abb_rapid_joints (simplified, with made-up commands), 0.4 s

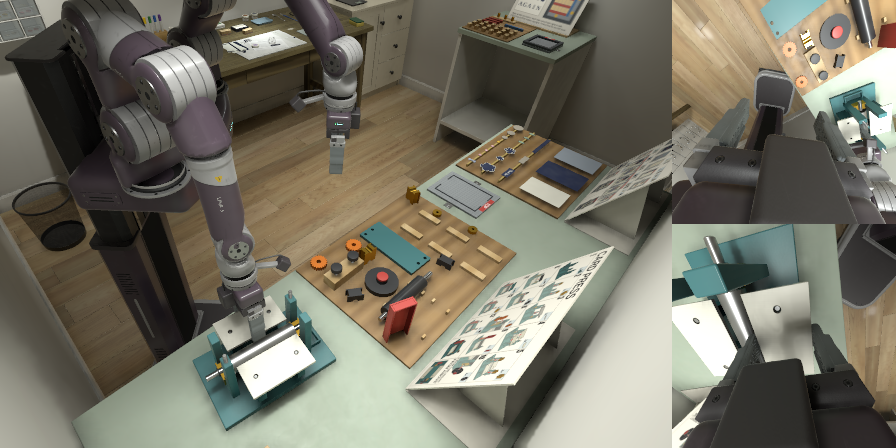R joints 38 -5 95 83 -67 3 174, 239 -345 930, 5 -10 -99, -58 81 -11, 73. L joints -33 29 7 97 0 46 33, 412 -43 1151, 0 0 -100, 0 -100 0, 94. Torso joints 869. Base. Camera 388 -827 1679, 3 72 -69, 100 0 5
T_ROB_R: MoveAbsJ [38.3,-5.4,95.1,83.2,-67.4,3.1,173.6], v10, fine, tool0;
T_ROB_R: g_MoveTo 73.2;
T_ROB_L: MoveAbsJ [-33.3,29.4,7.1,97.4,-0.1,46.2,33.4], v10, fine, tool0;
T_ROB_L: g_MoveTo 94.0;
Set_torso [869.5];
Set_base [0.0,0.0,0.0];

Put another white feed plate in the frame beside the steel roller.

T_ROB_R: MoveAbsJ [38.3,-5.3,95.0,83.1,-67.4,3.1,173.5], v10, fine, tool0;
T_ROB_R: g_MoveTo 67.3;
T_ROB_L: MoveAbsJ [-33.3,29.6,7.1,97.2,-0.1,46.2,33.4], v10, fine, tool0;
Set_torso [866.2];
Set_base [0.0,0.1,0.0];
